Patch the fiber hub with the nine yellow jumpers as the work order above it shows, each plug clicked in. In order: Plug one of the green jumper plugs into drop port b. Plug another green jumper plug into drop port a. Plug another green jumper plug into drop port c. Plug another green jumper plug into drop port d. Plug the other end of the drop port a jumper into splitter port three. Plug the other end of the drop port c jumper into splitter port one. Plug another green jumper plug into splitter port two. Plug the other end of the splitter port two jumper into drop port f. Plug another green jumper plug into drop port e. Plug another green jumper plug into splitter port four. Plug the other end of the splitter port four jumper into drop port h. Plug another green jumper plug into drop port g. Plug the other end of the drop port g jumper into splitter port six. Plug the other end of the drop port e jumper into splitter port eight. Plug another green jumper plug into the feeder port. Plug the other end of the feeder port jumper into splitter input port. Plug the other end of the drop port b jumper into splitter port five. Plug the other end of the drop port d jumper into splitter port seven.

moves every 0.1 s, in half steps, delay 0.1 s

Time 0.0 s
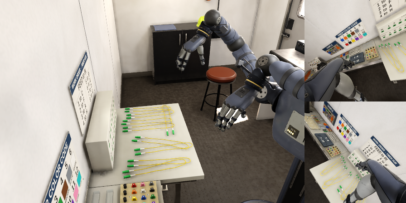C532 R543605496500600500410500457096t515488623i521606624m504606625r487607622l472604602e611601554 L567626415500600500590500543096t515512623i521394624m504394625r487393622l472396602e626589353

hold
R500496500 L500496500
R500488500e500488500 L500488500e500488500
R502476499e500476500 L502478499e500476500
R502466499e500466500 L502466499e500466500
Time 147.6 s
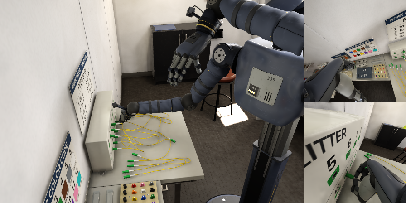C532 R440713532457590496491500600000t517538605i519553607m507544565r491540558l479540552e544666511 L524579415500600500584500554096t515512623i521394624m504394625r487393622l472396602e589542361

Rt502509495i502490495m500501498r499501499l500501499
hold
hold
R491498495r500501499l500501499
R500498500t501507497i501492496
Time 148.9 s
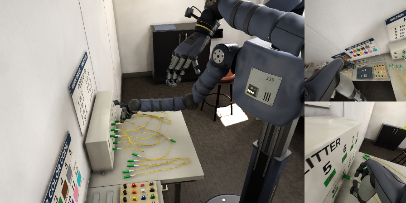C532 R443708533456590496491500600003t517533605i519559607m507544563r490541558l478540552e548667514 L523579415500600500584500554096t515512623i521394624m504394625r487393622l472396602e589542361

R564472495l500500505 L502500499
R573474482500498500500t501501500m500501505r500500504l500500505
R571478454500492500500t501503499i501497499m500501502
R564482428500490500500t500503500i500497500m499500502e557516489
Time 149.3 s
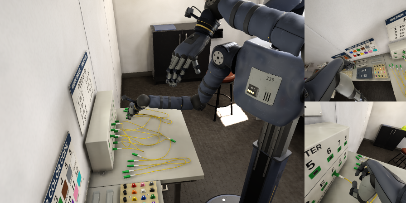C532 R457702531456590495490500599006t517532606i518562607m507543572r490540564l478539558e560671516 L523579415500600500584500554096t515512623i521394624m504394625r487393622l472396602e589542361

R554486413500488500500t500502500i500498500e547514483
R548490405500486500500t500505499i500496499m500500498r500501498l501500498e539512475
R540494402500486500500t500500501i500500501m500501500r500500501l501500500e530508475
R534498403500486500500t500501499i500497499m500500499r500500499l500500499e513502494
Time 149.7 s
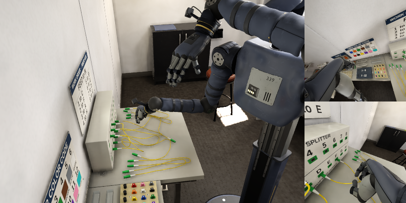C532 R470698513457590492481500598001t518535606i518559607m506543574r490540565l479539559e572674512 L523579414500600500584500554096t515512623i521394624m504394625r487393622l472396602e589542361

R524502400500486500500t500500501i500498501m500500502r500500501l500500501e501502493
R515508400499486498500t500500499i500498500m500500501e491502485
R506512400499486498500t501504498i501496498m500500499r500500499l500500499e479502479
R497516402500486500500t501500500i500499500m500500501r500500501l500500501e465500486
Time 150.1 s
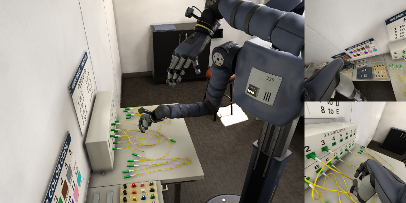C532 R476699491458590487471500596000t518536606i518557608m506543574r490540565l479539559e573675509 L523579415500600500584500554096t515512623i521394624m504394625r487393622l472396602e589542361

R490520408500488500500t501504499i501496498m500500499r500500499l500500499e463500477
R488522413500488500500t499500502i499501502m500500501r500500501l500500501e468500464
R489528419497488499500t499502500i500498500r499500500e466496474
R490536432497490499500t499499501i499502501r500500501e469496481
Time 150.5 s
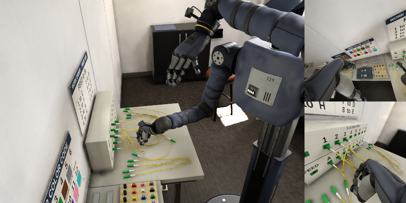C532 R474703470459590484462499592000t518539605i519554606m506543573r490540565l479539559e566675504 L523579414500600500584500554096t515512623i521394624m504394625r487393622l472396602e589542361

R494542459t500499501e484498485
R498542481500498500500
R499524494
R502506499
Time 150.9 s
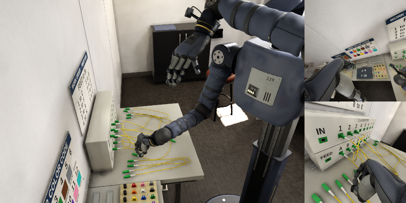C532 R472712459460590482458500591000t517538606i519556607m506543574r490540566l478539560e562674500 L523579414500600500584500554096t515512623i521394624m504394625r487393622l472396602e589542361

hold
hold
R491512500500502500500
R483526497500506500500e481496491
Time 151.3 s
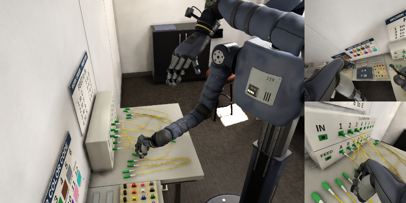C532 R473712459460590482458500591000t518538607i519556607m506543574r490540566l478539560e562674500 L523579415500600500584500554096t515512623i521394624m504394625r487393622l472396602e589542361

R478530495500508500500e474494488
R477528498500508500500t500495500i499505501
R478518499t500494500i499506501
R478508501500502500500t500496500i500504500
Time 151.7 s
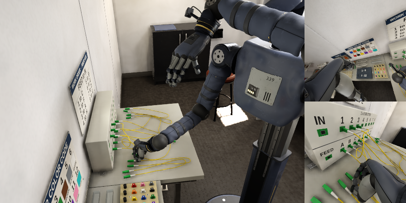C532 R468719459459590484462500593000t518537607i518557608m506543574r490540566l478539560e557673497 L523579414500600500584500554096t515512623i521394624m504394625r487393622l472396602e589542361

R486510502t500496500i500503500
R492514502
R497510503t500498500
R500502504
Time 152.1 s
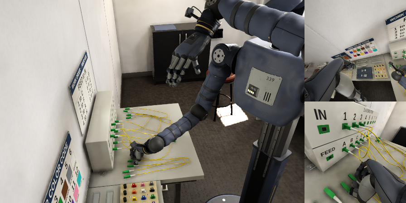C532 R465721459459590484463500593006t517531606i518562608m506543574r490540566l478539560e555673495 L523579414500600500584500554096t515512623i521394624m504394625r487393622l472396602e589542361

R502500508
R501500511
R500500513
R499500512
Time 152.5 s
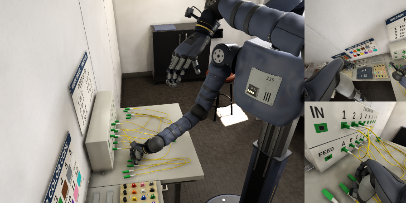C532 R465722460459590484463500593007t517531606i518563608m506543574r490540566l478539560e555673496 L523579414500600500584500554096t515512623i521394624m504394625r487393622l472396602e589542361

R499502503
R502506495
hold
hold
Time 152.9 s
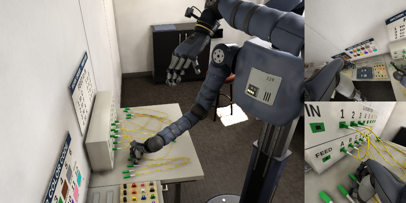C532 R465722461459590484463500593007t517531606i518563608m506543574r490540566l478539560e556673497 L523579415500600500584500554096t515512623i521394624m504394625r487393622l472396602e589542361

Rt500504500i500495500
Rt500505500
Ri500495500
Rt500503500i501494500
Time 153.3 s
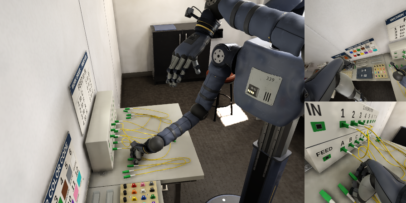C532 R465722461459590484463500593003t517533607i518560608m506543574r490540566l478539560e556673496 L523579414500600500584500554096t515512623i521394624m504394625r487393622l472396602e589542361

Rt500499499i500497498
Rt500503497i501494496m500500498r500500498l501500498
Rt501508496i502492495m500500497r500500497
Rm500500497l501500497
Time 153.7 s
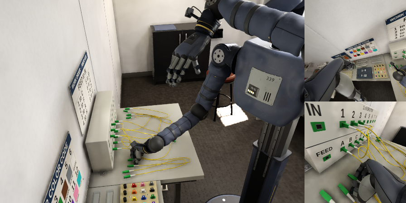C532 R465722461459590484463500593001t517534606i519556608m506543574r490540566l479539559e556673496 L523579414500600500584500554096t515512623i521394624m504394625r487393622l472396602e589542361

Rt501507497m500500497r500500497
Rt501507497i501492496m500500497r500500497l500500498
Rm500500497l500500498
Rt501507497m500500497r500500497l500500498
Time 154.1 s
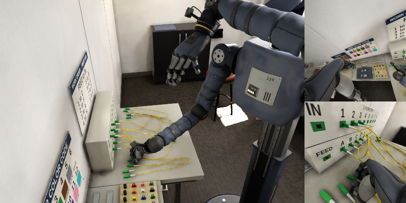C532 R465722461459590484463500593000t517535606i519556608m506543570r490540562l479539556e556673496 L523579415500600500584500554096t515512623i521394624m504394625r487393622l472396602e589542361

hold
Rt501508496m500500497r500500497l500501498
hold
R504488498500502500500t502513493i502487492m500501498r499501498l500501498
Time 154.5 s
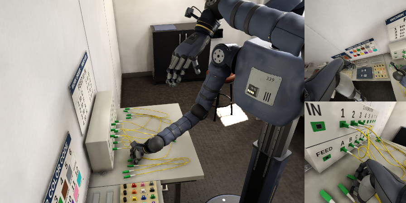C532 R465722461459590484463500593000t517535606i519556608m506543566r491540559l479540554e556673496 L523579414500600500584500554096t515512623i521394624m504394625r487393622l472396602e589542361

R512470497t503518489i504482488m500501498
R518458496500502500500t503519489
R521454497500504500500i503482487m500501499r500501499l500501499 L502498499
R524452500i504481487m500501499e507502510
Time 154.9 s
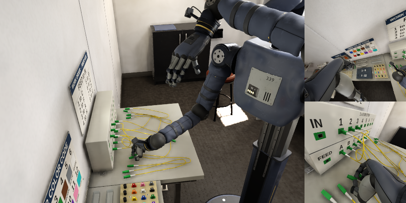C532 R467716461459590485465500594000t517535606i519556609m506544563r490541557l478541552e557673497 L523579414500600500584500554096t515512623i521394624m504394625r487393622l472396602e589542361

R527452501500504500500r500501499l500501499
R530454504501504502500
R534454506503506501500
R537450514502508499500t504519488r500501499
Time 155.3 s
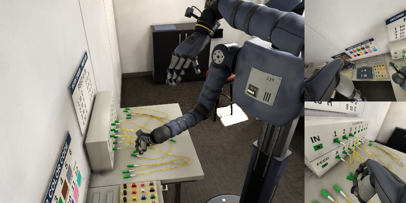C532 R474705461458590486468499595000t516536606i519555609m506545563r490542556l478542551e560674498 L523579414500600500584500554096t515512623i521394624m504394625r487393622l472396602e589542361

R541448523500508500500
R538456544503508501500e517500532
R527466567503510501500e521498541
R515478584502510499500e537502531
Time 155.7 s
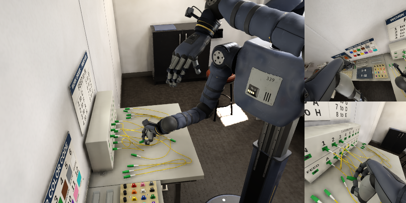C532 R482694469457590490474498596000t516536606i519555609m506545563r490543556l478542551e564675502 L523579414500600500584500554096t515512623i521394624m504394625r487393622l472396602e589542361

R506492594502508499500e539500537
R501498597503508501500e530494550
R497498598503508501500e522488558
R493502598502508499500e519486555
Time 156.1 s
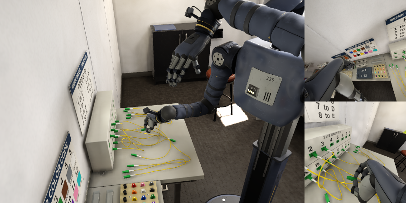C532 R483693490456590494480497598000t516536606i519555609m506545563r490543556l478542551e571674512 L523579414500600500584500554096t515512623i521394624m504394625r487393622l472396602e589542361

R486506599500508500500e515486551
R474514591501506502500e504486542
R459522583503506501500e489488529
R444530564503506501500e471492513
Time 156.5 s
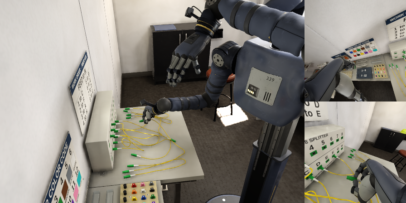C532 R479695511456590497485496599000t516536606i519555609m506545563r490543556l478542551e574671523 L523579415500600500584500554096t515512623i521394624m504394625r487393622l472396602e589542361

R432536543e453494500
R428538525500504500500e446496488
R428536516e443494482
R434534509e444494480
